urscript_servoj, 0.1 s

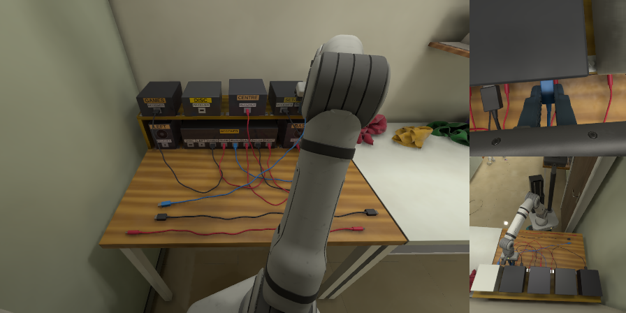R joints 41 22 81 9 57 -23, 559 -391 993, 35 -13 -93, -35 -94 0, 15. Torso joints 319. Base. Head -21 41. Camera 1 120 1359, 70 -27 -65, -36 -93 0
servoj([0.7087, 0.3884, 1.4056, 0.1528, 0.9919, -0.4079])
rq_move(221)
set_torso([0.319])
set_base([0.000, 0.000, 0.0000])
set_head([-0.3705, 0.7147])

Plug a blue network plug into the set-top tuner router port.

servoj([0.7082, 0.3896, 1.4035, 0.1536, 0.9894, -0.4075])
rq_move(190)
